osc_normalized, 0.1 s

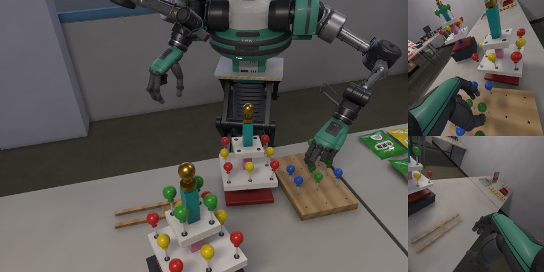R 507 -189 323, 6 6 -100, 70 -71 0, 45, tips 15 17 125, 23 77 125, 7 77 125, -10 41 66, -22 39 59. L 483 247 120, -13 -17 -98, -87 50 3, 41, tips 15 -19 124, 23 -74 126, 6 -75 125, -10 -40 66, -21 -39 60. Base. Camera 1322 111 754, -80 -20 -56, -21 98 -6

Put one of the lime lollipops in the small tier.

[0.000, 0.000, 0.000, 0.000, 0.000, 0.000, 0.06, 0.000, 0.000, 0.000, 0.000, 0.000, 0.000, 0.000, 0.000, 0.000, 0.000, 0.000, 0.000, 0.000, 0.000, 0.000, 0.001, 0.000, -0.027, 0.000, 0.000, 0.000, 0.30, 0.000, -0.015, 0.000, 0.003, 0.019, 0.000, 0.000, 0.016, 0.000, 0.000, 0.000, 0.000, 0.000, 0.000, 0.000, 0.000, 0.000, 0.000]
